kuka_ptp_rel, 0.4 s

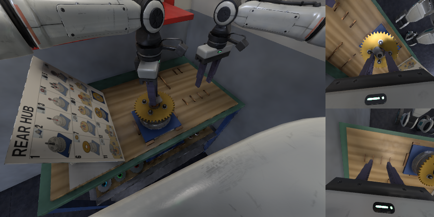R joints 107 65 -105 96 97 -90 26, 463 -379 144, 0 0 -100, -8 100 0, 54. L joints 109 -13 -104 63 115 -83 133, 443 -126 166, 0 0 -100, -88 48 0, 39. Torso joints 338. Base. Head -24 52. Camera 139 -30 500, 57 -25 -79, -40 -92 0

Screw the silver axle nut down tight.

L: GRIP(0.0)
